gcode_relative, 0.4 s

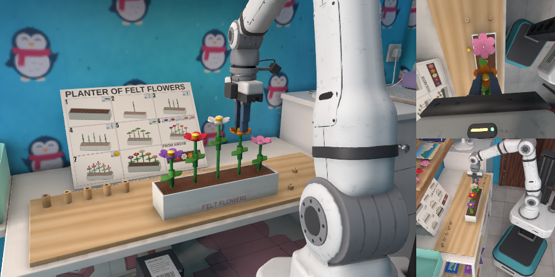R 163 -434 208, 0 -1 -100, -42 91 -1, 16. Base. Camera 269 420 454, -2 -95 -31, -100 2 1

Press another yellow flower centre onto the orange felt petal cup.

G91 G1 X-0.2 Y0.1 Z11.1 A0.0 B0.0 C0.0 S0.0
